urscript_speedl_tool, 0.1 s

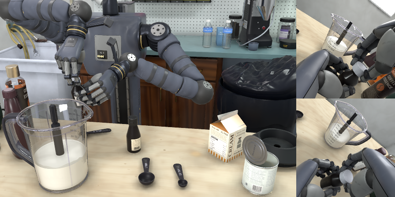R -229 320 870, 0 100 2, -23 2 -97, 19, tips 0 31 121, 25 61 123, 9 69 124, -10 43 55, -22 42 51. L -229 363 867, -90 35 -26, -28 -1 96, 28, tips 14 -19 125, 22 -62 126, 4 -62 126, -12 -61 121, -27 -57 109. Camera 498, -1 41 91, 100 2 0

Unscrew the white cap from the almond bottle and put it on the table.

speedl(in_tool([0.015, -0.006, 0.006, -0.02, 0.03, 0.00]), a=5) # right
rq_move(244) # right
set_thumb([0.014, 0.008, -0.004]) # right
set_index([0.000, 0.000, 0.000]) # right
set_middle([0.000, 0.000, 0.000]) # right
set_ring([0.000, 0.000, 0.000]) # right
set_little([0.000, 0.000, 0.000]) # right
speedl(in_tool([0.000, 0.000, 0.000, 0.00, 0.00, 0.00]), a=5) # left
rq_move(221) # left
set_thumb([0.000, 0.000, 0.000]) # left
set_index([0.000, 0.000, 0.000]) # left
set_middle([0.000, 0.000, 0.000]) # left
set_ring([0.000, 0.000, 0.000]) # left
set_little([0.000, 0.000, 0.000]) # left
